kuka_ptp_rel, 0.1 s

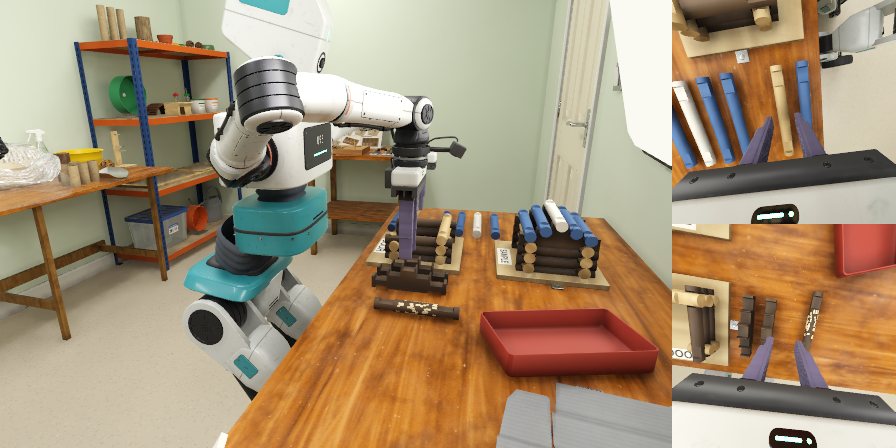R joints 126 48 -116 116 -68 82 -118, 393 -207 107, 0 0 -100, -2 -100 0, 40. L joints 117 75 -111 128 98 -90 -40, 343 312 60, 0 0 -100, -100 3 0, 40. Torso joints 215. Base. Camera 489 -1011 404, -28 92 -29, 96 28 -2

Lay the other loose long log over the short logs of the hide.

L: PTP_REL {A1 -1.18, A2 0.02, A3 -0.49, A4 0.07, A5 -1.22, A6 1.12, A7 0.01}
